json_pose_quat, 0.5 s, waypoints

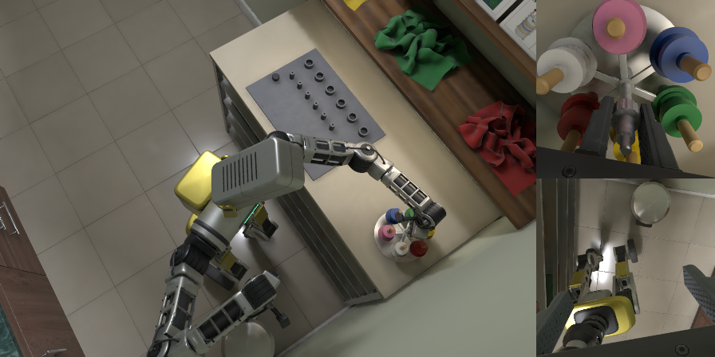R 280 -189 474, 0 0 -100, 0 -100 0, 110. L 580 339 139, 0 0 -100, -32 95 0, 25. Base. Camera 328 -242 1666, -18 27 -95, 82 57 1
{"right": {"position": [0.280, -0.189, 0.474], "rotation": [0.000, -1.000, 0.000, 0.000], "gripper": 0.110}, "left": {"position": [0.580, 0.339, 0.139], "rotation": [0.002, -0.163, 0.987, 0.001], "gripper": 0.025}, "base": [0.000, 0.000, 0.000]}

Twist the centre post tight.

{"left": {"rotation": [0.001, -0.126, 0.992, 0.001], "gripper": 0.036}}
